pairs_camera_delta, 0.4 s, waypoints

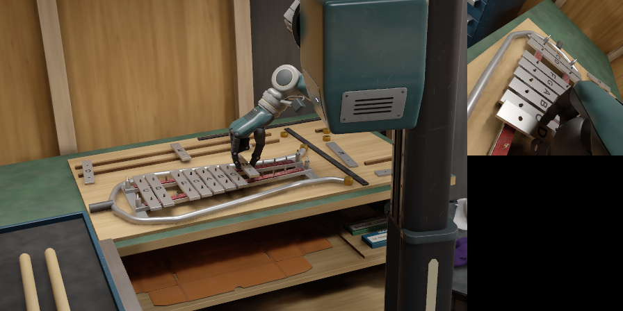R 28 18 1672, -6 93 36, -94 6 -33, 10, tips 15 29 124, 15 64 126, 7 45 63, -10 43 56, -22 41 51. Base. Camera 692, -5 -93 -37

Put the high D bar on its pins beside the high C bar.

position x=+0 y=+6 z=+2 rotation rx=+0.6 ry=+0.2 rz=-0.4 grip=-10 thumb thumb_x=+1 thumb_y=+15 thumb_z=-4 index index_x=+2 index_y=-14 index_z=-5 middle middle_x=+0 middle_y=+0 middle_z=+1 ring ring_x=+0 ring_y=+0 ring_z=+0 little little_x=+0 little_y=+0 little_z=+0
